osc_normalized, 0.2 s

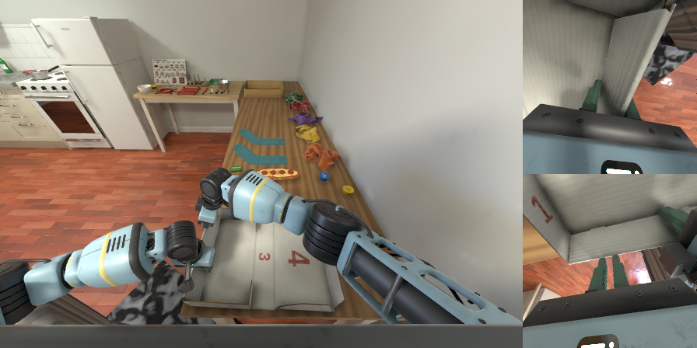R 466 194 101, 1 34 -94, -100 3 0, 12. L 345 196 19, 5 -1 -100, 5 100 -1, 31. Base. Head 0 41. Camera 114 2 638, 75 0 -66, 0 -100 0

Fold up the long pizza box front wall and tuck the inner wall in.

[0.003, 0.003, 0.001, 0.000, 0.000, 0.000, 0.79, 0.004, 0.029, 0.008, -0.003, 0.010, 0.000, 0.61, 0.000, 0.000, 0.000, 0.000, 0.000]
